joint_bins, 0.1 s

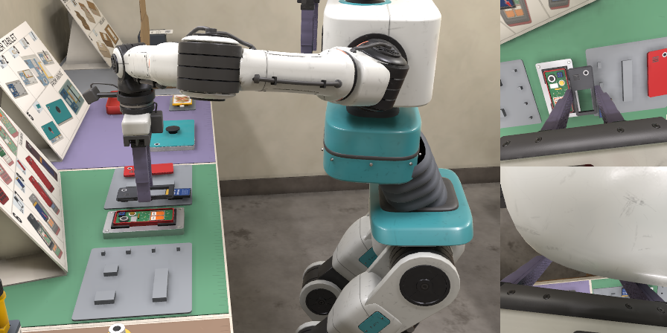R joints 127 32 -69 131 -40 96 -72, 185 -104 1059, 0 0 -100, 0 100 0, 128. L joints 107 43 -111 98 -79 79 67, 478 218 853, 0 0 -100, 26 -97 0, 49. Torso joints 278. Base. Camera 88 1206 1371, 16 -90 -41, -99 -17 -1

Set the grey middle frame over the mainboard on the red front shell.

128 128 128 128 128 128 128 255 131 137 125 131 127 128 122 95 127 128 128 128
